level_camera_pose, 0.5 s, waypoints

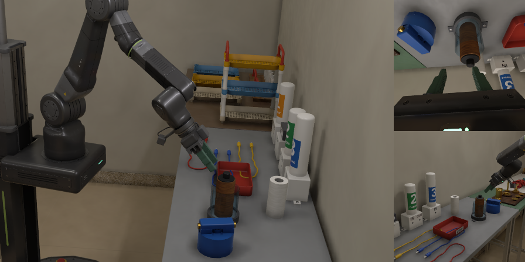R 86 700 1459, 63 77 -10, 11 5 99, 54. Camera 1743, 2 38 92, 100 -6 0
R521675615563577490511505599054

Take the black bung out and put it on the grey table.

R523674622572569491512500599054
